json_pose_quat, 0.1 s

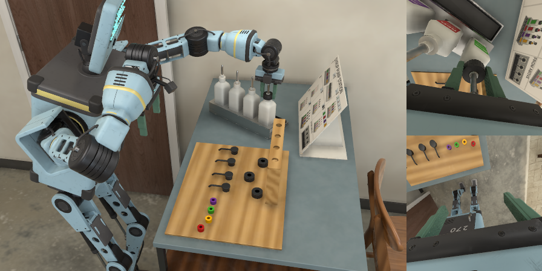R 317 -181 433, 0 0 -100, 0 -100 0, 110. L 617 408 194, -1 -1 -100, 99 -17 -1, 39. Base. Camera 741 -1183 1172, -20 77 -60, 97 23 -4
{"right": {"position": [0.317, -0.181, 0.433], "rotation": [0.001, 1.000, 0.000, -0.001], "gripper": 0.110}, "left": {"position": [0.617, 0.408, 0.194], "rotation": [0.001, -0.764, -0.645, 0.006], "gripper": 0.039}, "base": [0.000, 0.000, 0.000]}

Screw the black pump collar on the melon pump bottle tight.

{"right": {"position": [0.318, -0.181, 0.433]}, "left": {"position": [0.618, 0.408, 0.193], "rotation": [-0.001, -0.893, -0.449, 0.000], "gripper": 0.031}}
